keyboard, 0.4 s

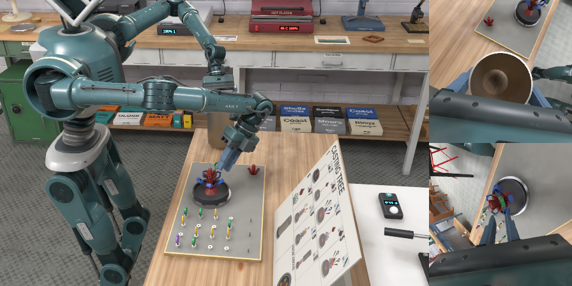R 12 734 1074, -49 84 -21, 68 53 52, 20. L 5 718 1412, 7 83 -56, -99 0 -14, 99. Base. Camera 866, -1 52 85, 100 2 0

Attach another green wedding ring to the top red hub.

R> a23 f16 s63 i4 e13 l9 L> x13
